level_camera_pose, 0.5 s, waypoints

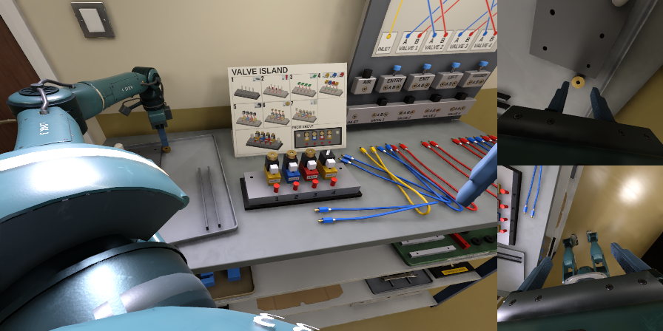R 264 156 101, 0 100 0, 70 0 -72, 110. L -299 406 629, 0 100 0, -40 0 92, 41. Base. Head 46 40. Camera 1361, 0 64 77, 100 0 0
R566539275500600500570500428110 L425601407500600500460500592041 B500500500 E500500

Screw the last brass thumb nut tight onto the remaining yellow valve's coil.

L425602407499600500460500592041 E499500
